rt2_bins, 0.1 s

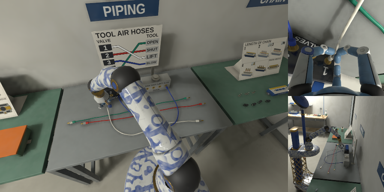R 616 263 884, 29 0 -96, 0 100 0, 4, tips 0 -12 132, 9 5 130, -4 7 129. Base. Camera 15 132 1605, 63 -16 -76, -25 -97 0

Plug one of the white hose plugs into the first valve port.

0 127 128 128 128 128 128 201 128 127 128 130 129 128 125 129 128 128 128 128
